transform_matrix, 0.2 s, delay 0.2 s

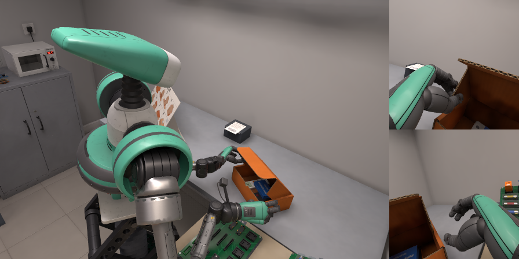R 450 -204 116, 84 29 -45, 49 -75 44, 35, tips 15 22 125, 24 72 125, 6 72 126, -10 40 66, -21 39 59. L 504 50 119, 86 -29 -41, -47 -76 -45, 0, tips 22 -41 123, 25 -59 126, 6 -50 122, -10 -43 56, -22 -42 51. Base. Camera -92 -680 843, 36 77 -54, 92 -39 5
right matrix: 0.210 0.492 0.845 0.450 0.597 -0.749 0.288 -0.204 0.774 0.444 -0.451 0.116; gripper: 0.035; thumb: 0.015 0.022 0.125; index: 0.024 0.072 0.125; middle: 0.006 0.072 0.126; ring: -0.010 0.040 0.066; little: -0.021 0.039 0.059
left matrix: 0.187 -0.466 0.865 0.504 -0.579 -0.763 -0.286 0.050 0.793 -0.447 -0.413 0.119; gripper: 0.000; thumb: 0.022 -0.041 0.123; index: 0.025 -0.059 0.126; middle: 0.006 -0.050 0.122; ring: -0.010 -0.043 0.056; little: -0.022 -0.042 0.051
base: 0.000 0.000 0.000

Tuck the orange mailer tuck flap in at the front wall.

right matrix: 0.177 0.723 0.667 0.472 0.728 -0.553 0.406 -0.238 0.663 0.414 -0.624 0.185; gripper: 0.052; thumb: 0.015 0.013 0.125; index: 0.024 0.080 0.125; middle: 0.006 0.081 0.125
left matrix: 0.190 -0.475 0.859 0.504 -0.588 -0.756 -0.288 0.048 0.786 -0.450 -0.423 0.116; thumb: 0.018 -0.050 0.120; index: 0.022 -0.047 0.122; middle: 0.006 -0.050 0.123; ring: -0.011 -0.043 0.056; little: -0.021 -0.041 0.052
